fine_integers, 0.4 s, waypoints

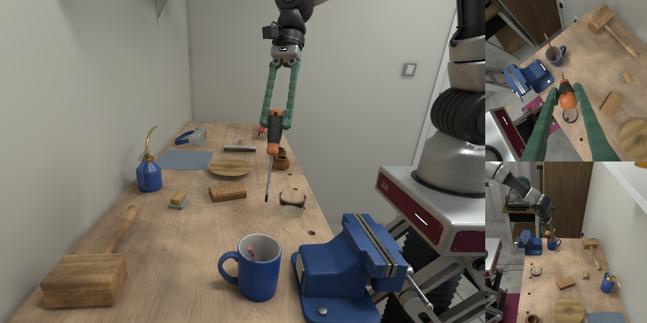R 494 40 285, 13 35 -93, 90 -43 -3, 31. Camera 563 606 413, 0 -93 -37, -100 -1 2
49409,4019,28541,-24382,-15305,-4400,3090

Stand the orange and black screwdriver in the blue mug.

49756,17027,29562,-27092,-14016,-2372,2164
